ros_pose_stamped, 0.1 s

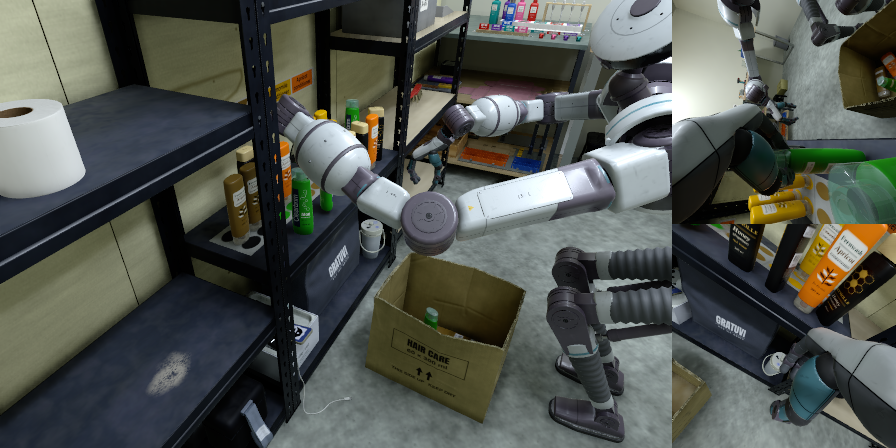R 716 -224 577, -15 0 -99, 99 -1 -15, 51, tips 21 22 153, 30 94 155, 6 94 154. L 927 163 791, 40 -52 -75, 75 66 -5, 23, tips 22 -36 153, 30 -80 155, 6 -80 154. Base. Camera 350 1212 1339, 38 -74 -55, -89 -46 0
right_pose: {position: {x: 0.7162, y: -0.2238, z: 0.5767}, orientation: {x: -0.710, y: -0.700, z: 0.054, w: 0.051}}
right_gripper: {position: 0.0509}
right_thumb: {thumb_x: 0.0215, thumb_y: 0.0223, thumb_z: 0.1532}
right_index: {index_x: 0.0302, index_y: 0.0936, index_z: 0.1549}
right_middle: {middle_x: 0.0055, middle_y: 0.0936, middle_z: 0.1545}
left_pose: {position: {x: 0.9269, y: 0.1629, z: 0.7908}, orientation: {x: 0.377, y: 0.857, z: -0.167, w: 0.310}}
left_gripper: {position: 0.0230}
left_thumb: {thumb_x: 0.0218, thumb_y: -0.0363, thumb_z: 0.1527}
left_index: {index_x: 0.0298, index_y: -0.0799, index_z: 0.1546}
left_middle: {middle_x: 0.0059, middle_y: -0.0796, middle_z: 0.1543}
base: {forward: 0.0000, left: 0.0000, turn_left: 0.000}

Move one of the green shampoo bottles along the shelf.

right_pose: {position: {x: 0.7164, y: -0.2238, z: 0.5765}, orientation: {x: -0.710, y: -0.700, z: 0.054, w: 0.051}}
right_thumb: {thumb_x: 0.0215, thumb_y: 0.0219, thumb_z: 0.1532}
left_pose: {position: {x: 0.9270, y: 0.1631, z: 0.7876}, orientation: {x: 0.375, y: 0.860, z: -0.160, w: 0.307}}
left_gripper: {position: 0.0078}
left_thumb: {thumb_x: 0.0238, thumb_y: -0.0614, thumb_z: 0.1447}
left_index: {index_x: 0.0293, index_y: -0.0619, index_z: 0.1486}
left_middle: {middle_x: 0.0063, middle_y: -0.0697, middle_z: 0.1503}
